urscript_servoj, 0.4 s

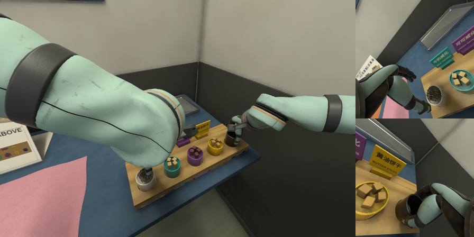R joints 123 70 -102 110 -129 68 -123, 615 -176 65, -1 1 -100, 100 0 -1, 43, tips 11 11 104, 18 67 105, 4 66 105. L joints 165 48 -121 126 135 -95 162, 445 115 141, -4 4 -100, -71 -71 0, 64, tips 13 -1 105, 17 -77 105, 4 -78 106. Torso joints 104. Base. Camera 264 5 412, 79 6 -61, 6 -100 -2
servoj([2.1499, 1.2249, -1.7782, 1.9124, -2.2543, 1.1854, -2.1481]) # right
rq_move(119) # right
set_thumb([0.011, 0.011, 0.104]) # right
set_index([0.018, 0.067, 0.105]) # right
set_middle([0.004, 0.066, 0.105]) # right
servoj([2.8833, 0.8374, -2.1138, 2.1970, 2.3597, -1.6547, 2.8271]) # left
rq_move(51) # left
set_thumb([0.013, -0.001, 0.105]) # left
set_index([0.017, -0.077, 0.105]) # left
set_middle([0.004, -0.078, 0.106]) # left
set_torso([0.104])
set_base([0.000, 0.000, 0.0000])

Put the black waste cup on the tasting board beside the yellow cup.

servoj([2.1335, 1.2171, -1.7807, 1.9127, -2.2726, 1.1758, -2.1285]) # right
rq_move(166) # right
set_thumb([0.014, 0.039, 0.097]) # right
set_index([0.017, 0.048, 0.101]) # right
set_middle([0.004, 0.055, 0.102]) # right
set_index([0.017, -0.078, 0.105]) # left
set_base([0.000, 0.000, -0.0001])
